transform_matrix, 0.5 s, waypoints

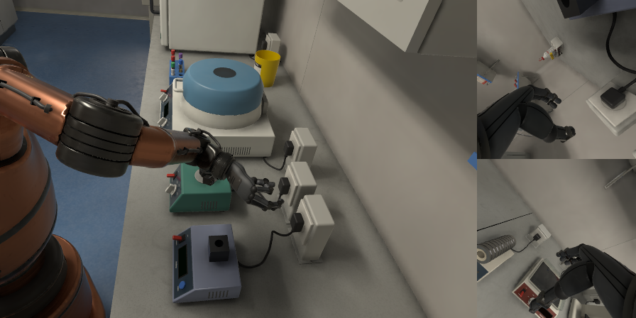R 498 100 354, 0 0 -100, 100 0 0, 81, tips 13 -10 103, 18 89 104, 3 90 105, -11 90 102. L 150 732 207, -3 97 -24, -100 -4 -2, 46, tips 12 -10 104, 20 -69 105, 5 -69 105, -8 -34 55. Camera 643 514 730, -75 19 -64, 15 98 12
right matrix: 0.001 1.000 0.000 0.498 1.000 -0.001 0.000 0.100 0.000 0.000 -1.000 0.354; gripper: 0.081; thumb: 0.013 -0.010 0.103; index: 0.018 0.089 0.104; middle: 0.003 0.090 0.105; ring: -0.011 0.090 0.102
left matrix: 0.032 -0.999 -0.031 0.150 -0.242 -0.038 0.969 0.732 -0.970 -0.024 -0.243 0.207; gripper: 0.046; thumb: 0.012 -0.010 0.104; index: 0.020 -0.069 0.105; middle: 0.005 -0.069 0.105; ring: -0.008 -0.034 0.055

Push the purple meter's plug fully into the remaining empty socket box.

done
